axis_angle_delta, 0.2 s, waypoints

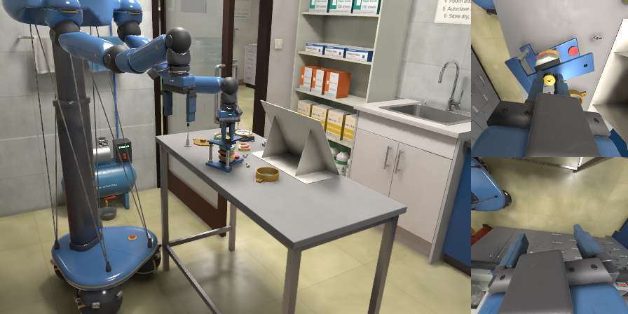R 707 -448 343, 0 0 -100, 94 -35 0, 94. L 690 30 136, 0 0 -100, 78 63 0, 25. Base. Camera 1282 -1527 648, -31 89 -34, 94 35 4

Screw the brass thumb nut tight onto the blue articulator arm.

left position: -0.1 0.1 -0.3; rotation: 0.00 0.00 -1.00 18.0; gripper: 0.0
base: 0.0 0.0 0.0
